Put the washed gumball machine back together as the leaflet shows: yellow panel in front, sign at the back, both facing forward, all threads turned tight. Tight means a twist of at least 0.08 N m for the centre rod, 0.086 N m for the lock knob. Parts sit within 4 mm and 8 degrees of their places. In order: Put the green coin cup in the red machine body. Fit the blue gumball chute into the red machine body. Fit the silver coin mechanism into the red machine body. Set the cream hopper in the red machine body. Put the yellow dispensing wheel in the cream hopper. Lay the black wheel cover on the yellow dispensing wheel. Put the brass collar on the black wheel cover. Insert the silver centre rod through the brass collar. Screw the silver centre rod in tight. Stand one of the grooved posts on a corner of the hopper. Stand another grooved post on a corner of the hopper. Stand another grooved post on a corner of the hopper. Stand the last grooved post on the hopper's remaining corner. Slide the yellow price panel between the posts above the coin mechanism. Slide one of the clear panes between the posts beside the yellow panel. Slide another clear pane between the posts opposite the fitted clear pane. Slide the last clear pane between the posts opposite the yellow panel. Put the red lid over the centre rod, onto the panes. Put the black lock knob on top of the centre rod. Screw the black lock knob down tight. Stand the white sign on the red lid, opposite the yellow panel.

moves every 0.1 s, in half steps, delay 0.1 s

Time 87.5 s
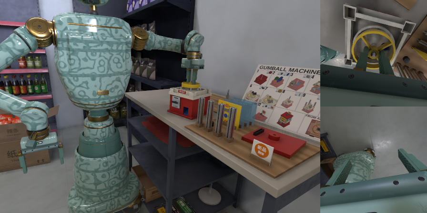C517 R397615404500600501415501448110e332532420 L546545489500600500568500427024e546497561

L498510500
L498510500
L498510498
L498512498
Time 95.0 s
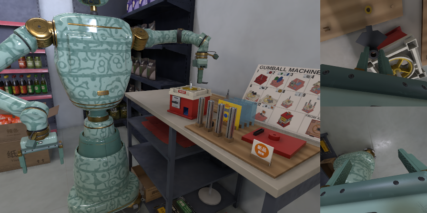C517 R397615404500600501415501448110e332532420 L561544510500600500493500400021e537479579

L469472456500568500500
L469472456500568500500
L469472456500568500500
L469474456500566502500
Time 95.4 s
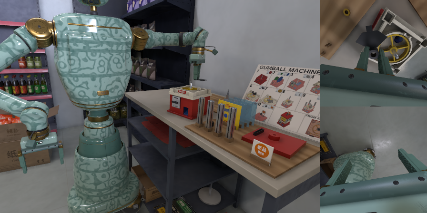C517 R397615404500600501415501448110e332532420 L555538501501600500445501417021e541484573

L469478456500566502500
L470486460500560500500e517526460
L476494465500550500500e514516463
L483502476500538500500e509512475
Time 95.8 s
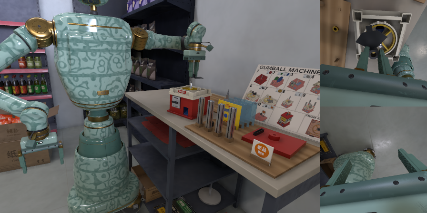C517 R397615404500600501415501448110e332532420 L548534492501600500413501450021e545491565

L489510487498526500500e503510488
hold
L498502500500504500500
hold
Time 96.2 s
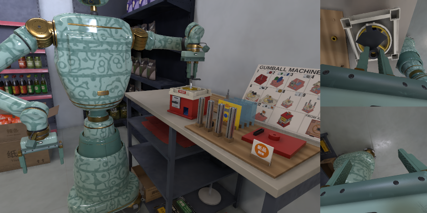C517 R397615404500600501415501448110e332532420 L546536489501600499406501465021e546493561

hold
hold
L500504500498498500500
L500508498
L500510498498498500500
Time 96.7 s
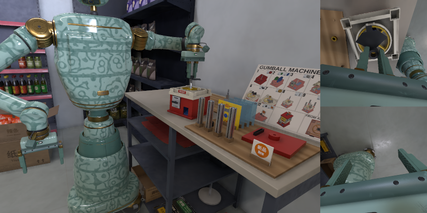C517 R397615404500600501415501448110e332532420 L546536489501600499406500465021e546493561

L500510498496500500500
L500510498
L500510500
L500512500500498500500
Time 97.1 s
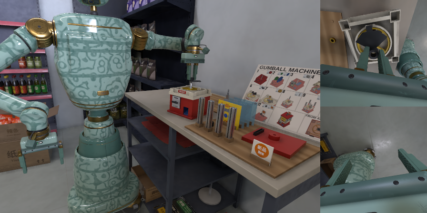C517 R397615404500600501415501448110e332532420 L546538489501600497407500464021e546493562

L500512500
L498510502
L498510502
L500510500
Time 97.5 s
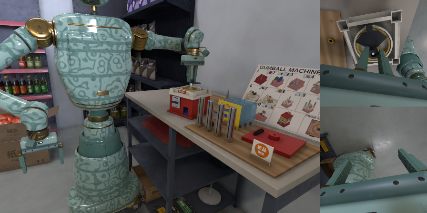C517 R397615404500600501415501448110e332532420 L546541489501600497407500464021e546494562

L500512500
L500512500
L498510500
L498510500
